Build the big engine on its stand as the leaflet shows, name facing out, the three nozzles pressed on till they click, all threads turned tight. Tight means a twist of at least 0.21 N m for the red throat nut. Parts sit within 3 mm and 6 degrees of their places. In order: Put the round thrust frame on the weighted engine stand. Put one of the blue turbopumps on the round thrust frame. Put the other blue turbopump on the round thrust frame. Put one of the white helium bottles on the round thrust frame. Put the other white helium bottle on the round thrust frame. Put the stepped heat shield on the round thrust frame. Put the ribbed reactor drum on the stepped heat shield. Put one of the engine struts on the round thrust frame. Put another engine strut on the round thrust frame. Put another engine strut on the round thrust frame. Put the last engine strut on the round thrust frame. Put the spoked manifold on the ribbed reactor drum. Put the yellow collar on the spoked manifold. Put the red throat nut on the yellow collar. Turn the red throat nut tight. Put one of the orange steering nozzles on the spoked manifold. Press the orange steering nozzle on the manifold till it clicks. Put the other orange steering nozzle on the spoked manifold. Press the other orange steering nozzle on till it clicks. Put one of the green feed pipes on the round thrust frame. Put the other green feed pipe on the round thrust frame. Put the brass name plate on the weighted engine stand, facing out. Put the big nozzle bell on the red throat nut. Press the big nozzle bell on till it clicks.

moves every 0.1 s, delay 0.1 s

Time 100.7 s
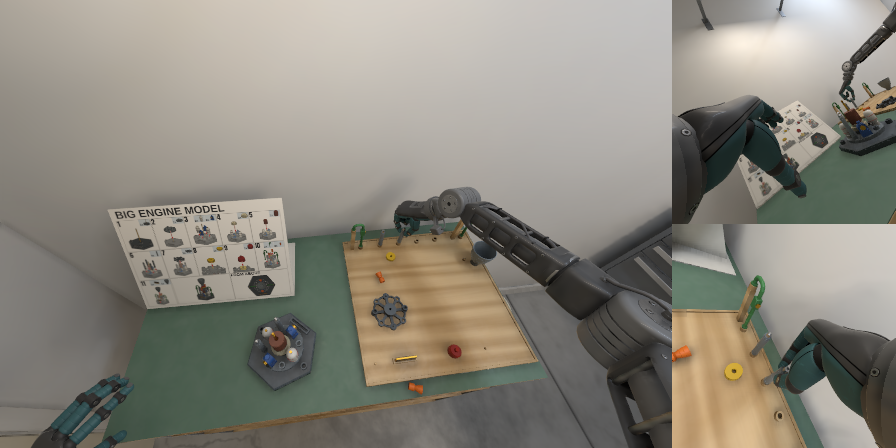C552 R554658370500600501427499568002t515532624i516555625m507544567r490540559e609595274 L403643252533565569472576442096t515512623i521394624m504394625r487393622e387579134

R481476481500501500500
R472479471500502500500m500500497
R466484463499503500500m500501498r500501499
R463488460
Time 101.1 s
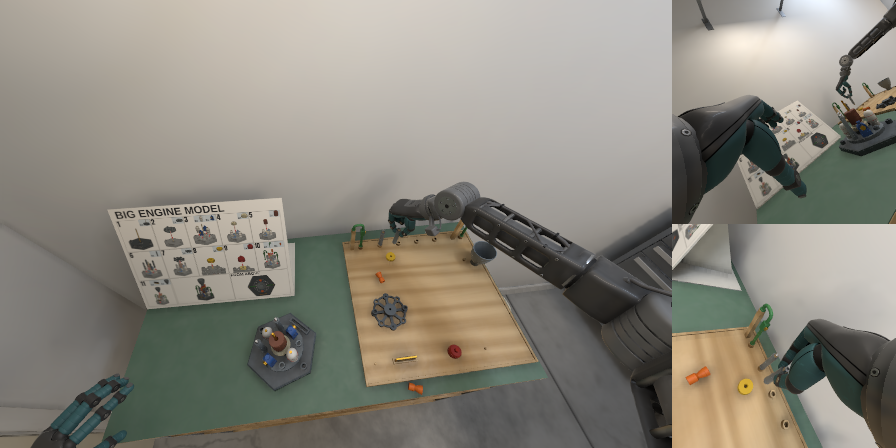C552 R546649361500600502428499570002t515532624i516555625m507544564r490541557e614591272 L403643252533564569472576442096t515512623i521394624m504394625r487393622e387579134

R460491459499502500500
R460493459500503500500m500500499r500501499e503495499
R460493459500503501500
R461492459500503501500
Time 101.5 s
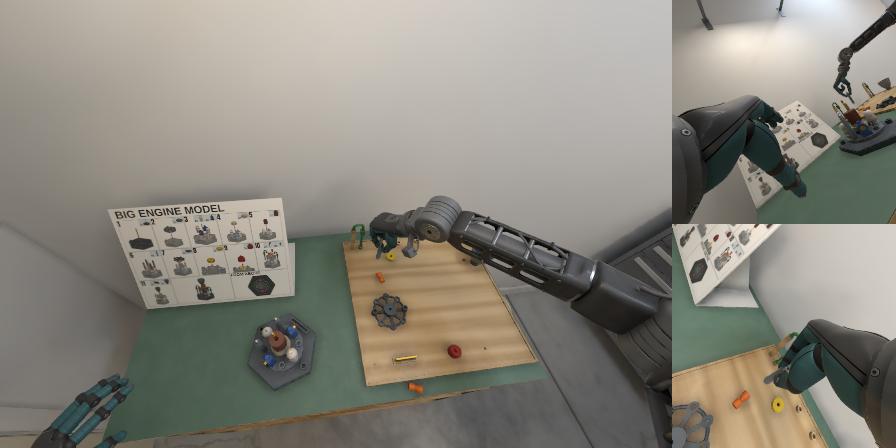C552 R530646344500600501431499572002t515532624i516555625m507545563r490543556e617589270 L403643252533565569472576442096t515512623i521394624m504394625r487393622e387579134

R461493459499503500500
R460493459499503500500
R461493460
R461492459500502500500
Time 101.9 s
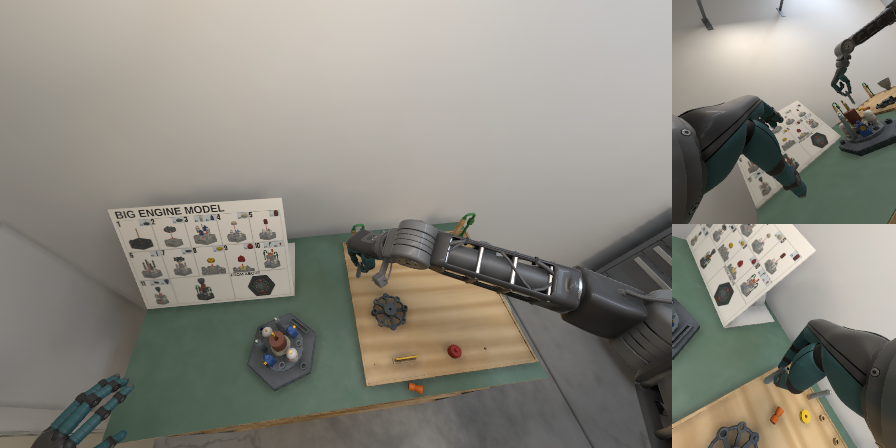C552 R514643328500600501434499575002t515532624i516555625m507545563r490543555e614590272 L403643252533565569472576442096t515512623i521394624m504394625r487393622e387579134

R461492459500503500500e478504513
R460493459500503500500e475505514
R460493459499503500500e470505515
R461493459499503500500e466506515
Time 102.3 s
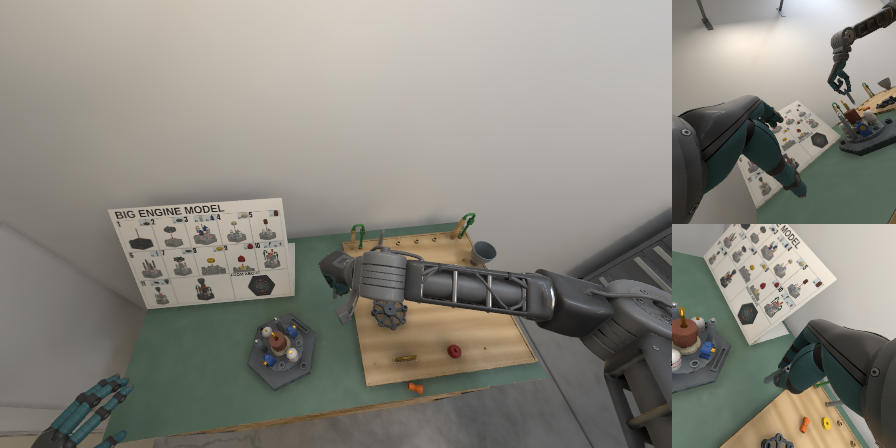C552 R498640311500600501436499577002t515532624i516555625m507545563r490543555e606592276 L403643252533564569472576442096t515512623i521394624m504394625r487393622e387579134

R461493459500503500500e463506515
R463495461500502500500e461507513
R467501465500502500500e463507510
R474511474e470511505
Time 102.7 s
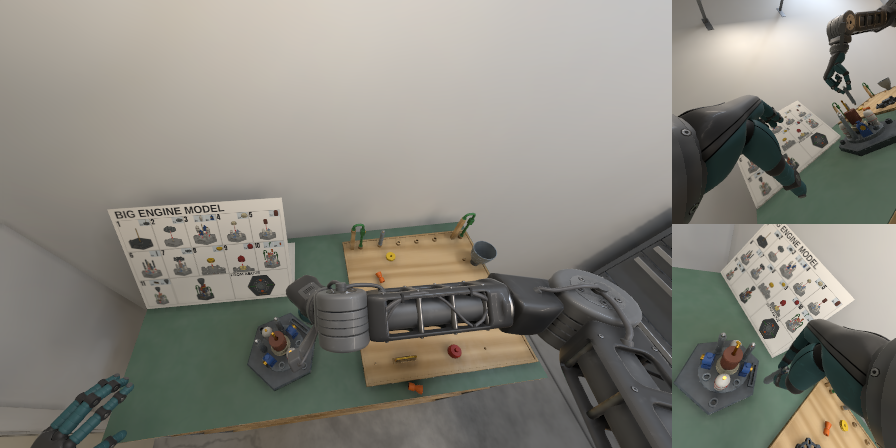C552 R483637295500600500439500579002t515532624i516555625m507545563r490543555e592594282 L403643252533564569472576442096t515512623i521394624m504394625r487393622e387579134

R485525484500501500500e482515499
R493531493e493516496
R499528498
R500518500
